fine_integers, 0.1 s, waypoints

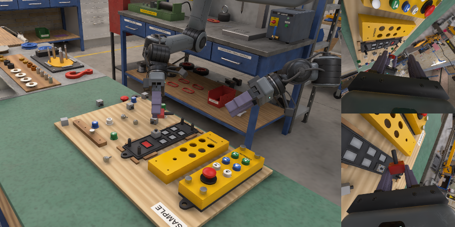R 502 -133 122, 55 43 -72, 60 40 69, 35. L 428 90 181, 56 -61 -57, 79 17 60, 56. Base. Camera 1164 383 565, -73 -50 -47, -59 81 5
50165,-13313,12199,12334,23520,9786,3481,42772,8988,18121,15854,14875,-91,5600,0,0,0

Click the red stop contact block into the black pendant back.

49595,-9914,13047,13132,22896,12150,22,42844,7701,18467,16411,12953,499,5600,0,-6,-6
